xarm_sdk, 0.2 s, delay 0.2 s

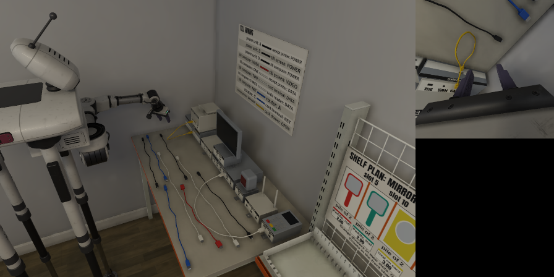R 678 477 956, 33 29 -90, -66 75 0, 52. Base. Camera 290 -1094 1850, 34 77 -55, 92 -40 0
arm.set_servo_cartesian([677.7, 477.4, 955.5, -180.0, 26.0, -138.6])
arm.set_gripper_position(400)
base.move(0.0, 0.0, 0.0)

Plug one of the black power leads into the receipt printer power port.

arm.set_servo_cartesian([625.7, 485.1, 936.1, -180.0, 25.1, -120.2])
